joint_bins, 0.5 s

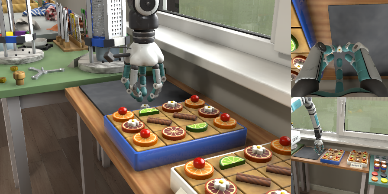R joints 7 63 92 0 25 -42, 598 -70 52, 0 0 -100, 82 57 0, 32, tips 0 -24 146, 23 -8 146, 14 20 147, -14 19 147, -23 -8 146. Torso joints 802. Base. Camera 212 -940 400, 38 85 -35, 91 -41 -1

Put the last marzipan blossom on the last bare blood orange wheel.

128 140 120 127 124 127 49 128 129 128 127 128 128 127 127 128 129 126 128 128 129 128 128 128 128 128
